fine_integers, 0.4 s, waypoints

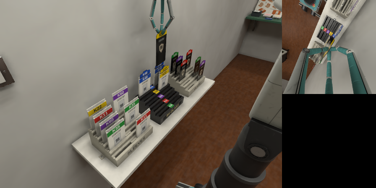R 522 -243 444, -1 -7 -100, 100 0 -1, 0, tips 0 -7 199, 4 3 199, -4 3 199. Base. Camera 65 448 698, 51 -61 -60, -76 -65 0
52201,-24272,44406,21924,21897,-944,0,0,-667,19871,389,323,19883,-441,317,19893,0,0,0

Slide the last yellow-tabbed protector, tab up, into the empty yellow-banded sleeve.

53665,-6987,43916,21786,21731,-1058,955,0,549,19410,-1233,-737,19063,1244,-686,19095,3,6,-1
